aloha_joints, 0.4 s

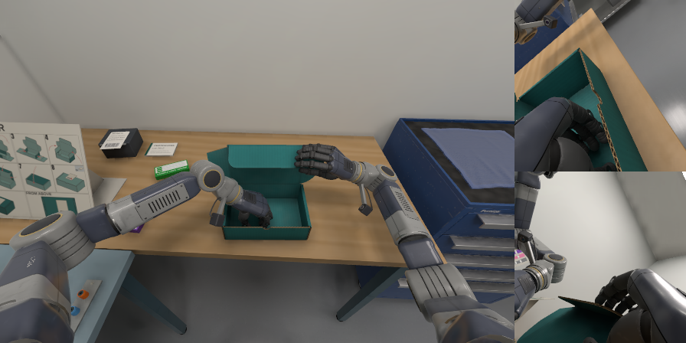R joints 38 48 -48 49 142 -93 -120, 550 -129 173, 31 92 -24, -36 35 87, 43, tips 15 24 124, 21 81 125, 4 83 125, -13 84 122, -28 86 110. L joints 31 66 -88 85 88 -60 -41, 459 4 17, 0 0 -100, -5 100 0, 23, tips 15 -28 124, 21 -66 125, 4 -65 125, -12 -66 122, -28 -69 109. Torso joints 582. Base. Camera 111 0 587, 71 0 -70, -1 -100 0
[0.544, 1.144, -1.532, 1.476, 1.542, -1.050, -0.709, 0.24, 0.015, -0.028, 0.124, 0.021, -0.066, 0.125, 0.004, -0.065, 0.125, -0.012, -0.066, 0.122, -0.028, -0.069, 0.109, 0.660, 0.840, -0.830, 0.861, 2.483, -1.621, -2.092, 0.45, 0.015, 0.024, 0.124, 0.021, 0.081, 0.125, 0.004, 0.083, 0.125, -0.013, 0.084, 0.122, -0.028, 0.086, 0.110, 0.582, 0.000, 0.000, 0.000]

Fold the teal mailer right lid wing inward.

[0.540, 1.131, -1.553, 1.458, 1.522, -1.043, -0.717, 0.29, 0.018, -0.026, 0.125, 0.021, -0.073, 0.127, 0.004, -0.066, 0.125, -0.012, -0.065, 0.121, -0.028, -0.069, 0.109, 0.655, 0.845, -0.831, 0.850, 2.481, -1.620, -2.089, 0.67, 0.015, 0.008, 0.124, 0.021, 0.089, 0.125, 0.004, 0.087, 0.125, -0.012, 0.088, 0.122, -0.028, 0.088, 0.110, 0.581, 0.000, 0.000, 0.000]
